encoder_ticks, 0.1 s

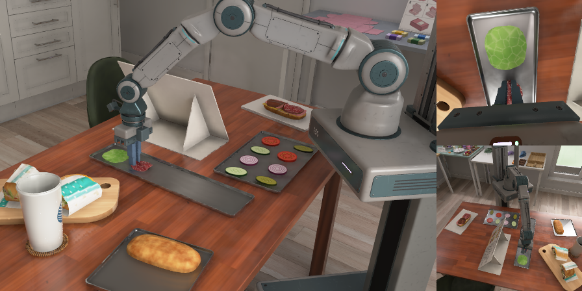R joints 20 69 -2 67 2 44 23, 656 -224 18, 0 0 -100, -70 -71 0, 8. Torso joints 558. Base. Camera 700 1059 717, -20 -87 -45, -98 20 5
2272,2836,2031,2811,2069,2548,2311,8,558,0,0,2048

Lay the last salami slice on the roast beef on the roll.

2274,2839,2031,2813,2070,2542,2310,6,558,0,0,2048
